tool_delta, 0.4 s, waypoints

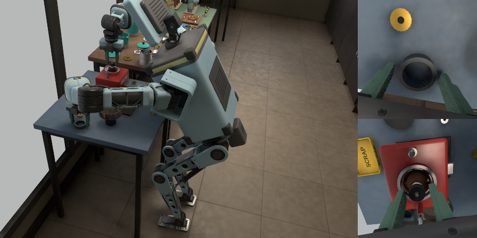R -267 816 1552, 0 100 0, 99 0 -12, 37. L -398 1053 1338, 0 100 -1, 97 0 -25, 72. Base. Camera 1837, 5 59 80, 100 -9 0

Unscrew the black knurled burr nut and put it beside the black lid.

R500500501500500498463 L500499499501500500500 B500500500
